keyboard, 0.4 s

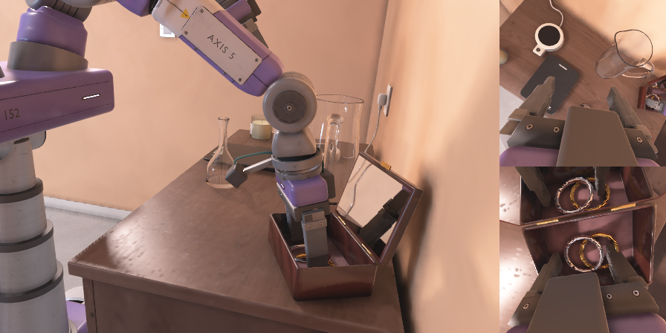R 104 299 514, 21 98 3, 18 0 -98, 79. L 27 49 874, 56 82 10, 18 0 -98, 94. Camera 324, 2 32 95, 100 -6 0

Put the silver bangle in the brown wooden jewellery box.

R> a5 r57 s4 z15
